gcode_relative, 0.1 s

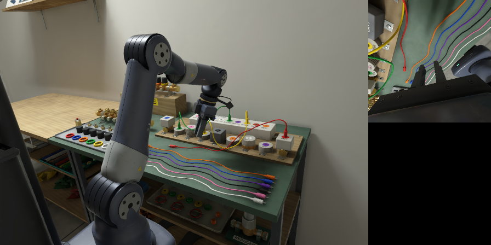R 494 8 978, -25 24 -94, -69 -72 0, 24. Base. Camera -235 -432 1362, 77 53 -37, 54 -84 -8

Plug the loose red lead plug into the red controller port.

G91 G1 X4.7 Y19.2 Z-6.4 A3.3 B2.8 C-4.2 S24.2
